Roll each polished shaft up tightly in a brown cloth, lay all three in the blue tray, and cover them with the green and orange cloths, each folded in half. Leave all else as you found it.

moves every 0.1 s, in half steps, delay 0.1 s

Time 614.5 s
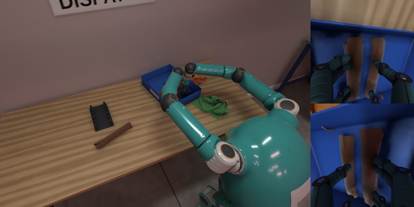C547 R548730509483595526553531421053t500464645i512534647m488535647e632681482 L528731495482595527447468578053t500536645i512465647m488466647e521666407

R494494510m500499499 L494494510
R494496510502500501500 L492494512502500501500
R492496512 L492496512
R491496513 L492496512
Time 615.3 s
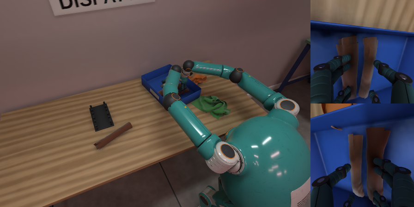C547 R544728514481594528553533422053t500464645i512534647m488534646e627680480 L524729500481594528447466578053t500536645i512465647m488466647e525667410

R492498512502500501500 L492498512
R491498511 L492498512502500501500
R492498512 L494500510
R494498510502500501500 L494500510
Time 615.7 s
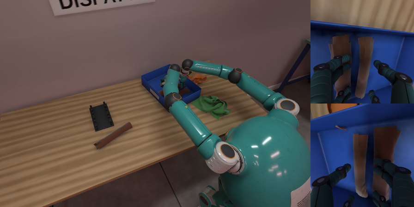C547 R543728517481594528553534422053t500464645i512534647m488534646e625680478 L523728503481594529447465578053t500536645i512465647m488466647e527668411

R493498508 L492500509
R495500509 L495500506
R496500507 L498500506502500501500
hold
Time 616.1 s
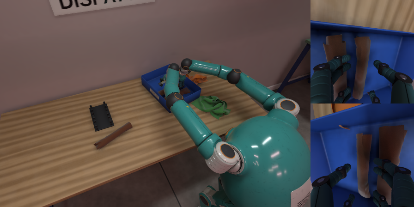C547 R542728519480594529552535422053t500464645i512534647m488534646e623680477 L521729504481594529447465578053t500536645i512465647m488466647e528669413

L499500502
hold
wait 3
R500502500
R499502502
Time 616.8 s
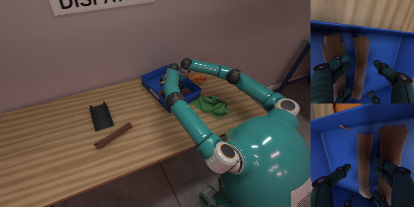C547 R541728519480594529553535422053t500464645i512534647m488534646e623680477 L521729505480593529448464577053t500536645i512465647m488466647e529669413

hold
hold
hold
R504494495 L503494497
R505490491 L504488493
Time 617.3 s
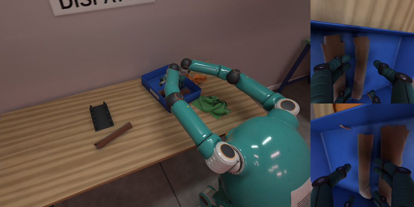C547 R541728519480594529553535422053t500464645i512534647m488534646e623680477 L521729505480593529448465577053t500536645i512465647m488466647e528669412

R508490491 L508488488
R509492487 L510494485
R512496484 L512496484
R513500479 L513498482498500499500
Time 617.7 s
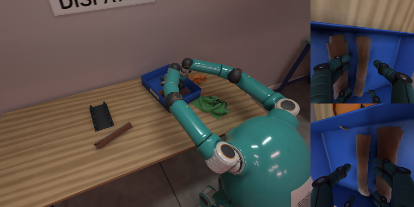C547 R543726516480594529553535422053t500464645i512534647m488534646e627679480 L523726502480593529448464577053t500536645i512465647m488466647e525666410

R516500479e521494513 L514500481
R516502479498500499500 L514500478
R516504479 L514504478498500499500
R514510478497500497500 L514508478
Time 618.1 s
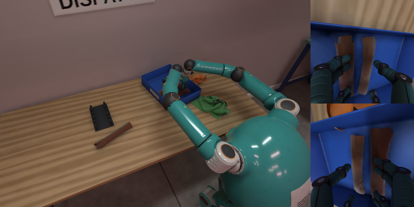C547 R546726512481594529553535422053t500464645i512534647m488534646e631679482 L526726497480594529447465578053t500536645i512465647m488466647e522664407

R513512482 L513514482497500497500
R510518485497500497500 L510516485
R505518491 L505518494
R500514500 L499516502
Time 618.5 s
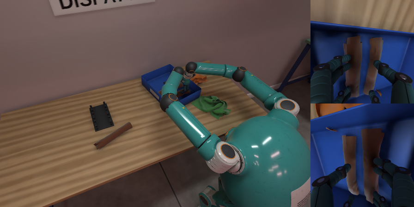C547 R549729508482595527553533422053t500464645i512534647m488534646e633680483 L528730494482594528447467578053t500536645i512465647m488466647e520665405

R495512506 L495514506
R494512510 L495510509
R492506509 L495506509
R495502509m500500501 L495500509
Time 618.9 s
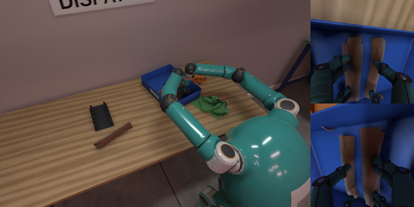C547 R548731509482595527553532422053t500464645i512534647m488535646e632681483 L528732495482594527447467578053t500536645i512465647m488466647e521666406

R496496507 L496496507
R495496506 L496496507
R493496508502500501500 L495496509
R494496510m500498500 L493496508
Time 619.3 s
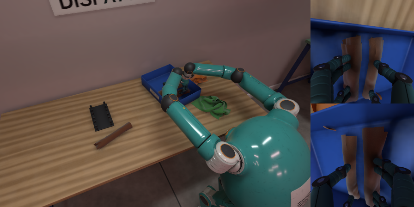C547 R547731511482595527553532422054t500464645i512534647m488536647e630681482 L527731497482594528447467578053t500536645i512465647m488466647e522667408

R492496512 L492496509
R492496512 L492496512502500501500
R492496512502500501500 L492498512
R491498513 L492498512
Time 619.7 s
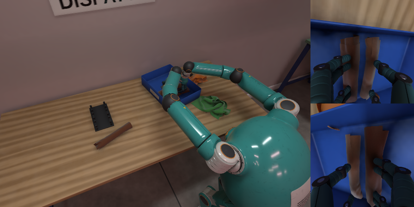C547 R545730513482594527553533422053t500464645i512534647m488535647e629681481 L525731499481594528447466578053t500536645i512465647m488466647e524668409

R491498513 L491498513
R491500513 L489498512
R491502513502500501500 L491500513502500501500
R492502512 L492500512
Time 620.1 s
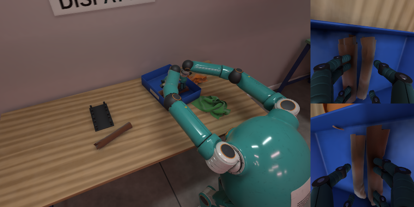C547 R544729515481594528553533422052t500464645i512534647m488534647e626680479 L523730501481594528447466578053t500536645i512466647m488466647e526669410

R492502512503500500500m500501500 L492502512502500501500
R492502512m500502500 L492502512
R494504510 L494502510i500499500m500499500
R494504510502500501500m500503500 L495502509
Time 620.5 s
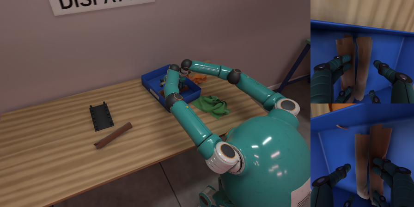C547 R542729518481594528553534422052t500464645i512534647m488532646e623680477 L522730504481594529447465578052t500536645i512466647m488466647e528670413

R495502509m500504501 L495502509
R496502507m500505501 L496502507502500501500i500498500m500498500
R497502503
Rm500505501
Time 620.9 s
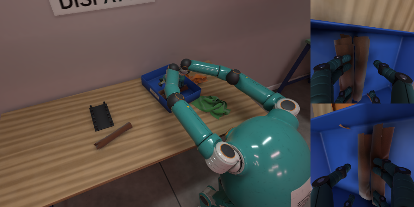C547 R541729520480594529553535422052t500464645i512534647m488533646e622680476 L521730505480594529448465578052t500536645i512466646m488466646e530671413

Lm500498500
Rm500505501
Lm500498500
Rm500506501
hold
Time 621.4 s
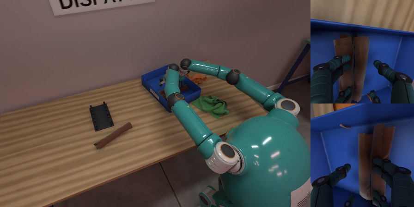C547 R541729520480594529553535423052t500464645i512534647m488533646e622680476 L521730505480594529448465577053t500536645i512466646m488466646e530671413

hold
Li500499501
Lm500498501
Rm500506502
hold
Li500498500
hold
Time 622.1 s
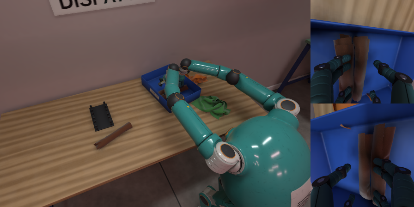C547 R541729520480594529553535423053t500464645i512534647m488534647e622680476 L521730505480594529448465577053t500536645i512466647m488465647e530671413

hold
hold
hold
hold
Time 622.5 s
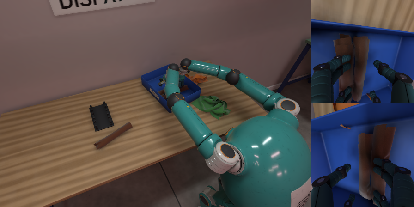C547 R541729520480594529553535422053t500464645i512534647m488534647e622680476 L521730505480594529448465577053t500536645i512465647m488465647e530671413

Rm500506500
Li500499500
hold
hold
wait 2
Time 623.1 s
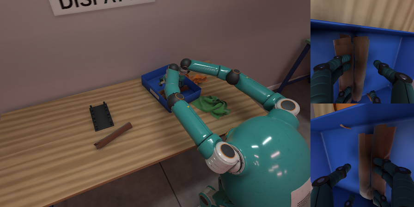C547 R541729520480594529553535422053t500464645i512534647m488535646e622680476 L521730505480594529448465577053t500536645i512465647m488465647e530671413

hold
R500500500 L499496502
R500492500 L500488500m500499500
R500484500 L500480500498500499500
